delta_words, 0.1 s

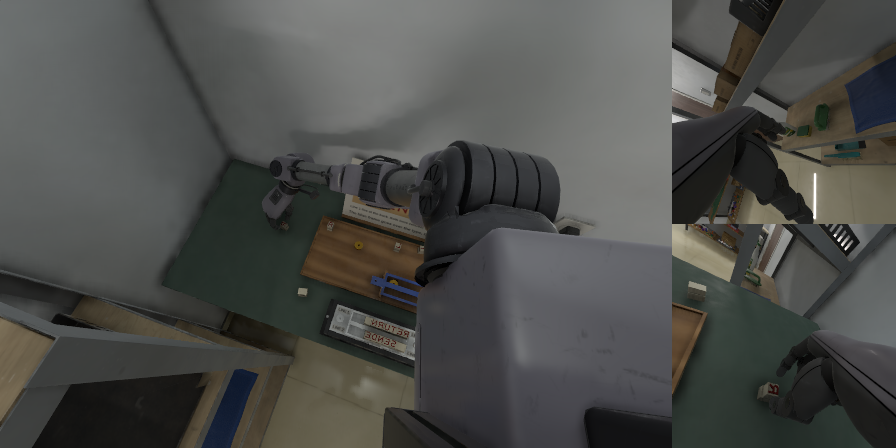R -180 923 422, -3 100 -4, -75 -5 -66, 16, tips 14 25 124, 22 68 126, 5 44 74, -11 40 66, -27 38 59. L -150 818 -324, -3 94 -34, 96 13 25, 96, tips 15 12 123, 26 -105 124, 5 -106 125, -16 -106 122, -40 -102 103. Base. Head -83 66. Camera 1751, 0 91 41, 100 0 0

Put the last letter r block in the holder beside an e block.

R down 11 near 1 tipaway 0 close 3t501503500i500496500m500500499r500500500l499500500 L right 0t500500500r500500500 B500500500
